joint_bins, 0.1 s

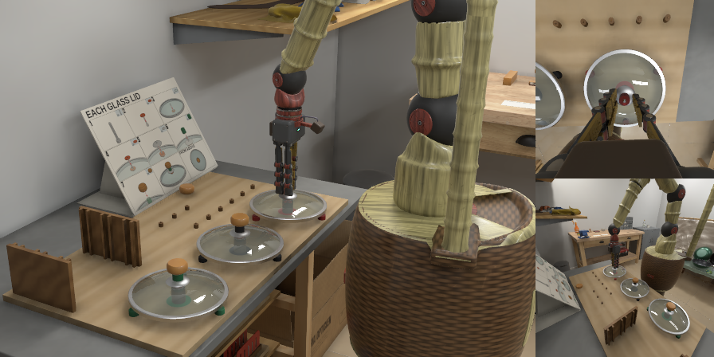R joints 32 5 43 104 0 28 -23, 409 -239 91, -1 0 -100, -17 -99 0, 32. Torso joints 262. Base. Camera -52 1391 772, 28 -89 -37, -95 -30 1

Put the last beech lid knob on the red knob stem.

128 126 126 128 128 131 128 61 128 128 128 128
